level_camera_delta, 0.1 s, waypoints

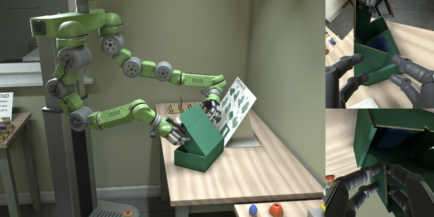R 88 678 1449, 79 61 10, 10 -28 96, 0, tips 18 -5 145, 18 8 148, -18 7 145, -18 -9 146. L 212 673 1683, -34 56 -76, -66 44 61, 46, tips 19 27 147, 18 -35 148, -18 -27 146, -18 27 147. Base. Camera 1599, -1 34 94, 100 2 0

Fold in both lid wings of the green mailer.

R501502501500499501500t500507497i500481490m500484491r500515493 L511501501500500499498t500500500i500504500m500500500r500500500 B500500500
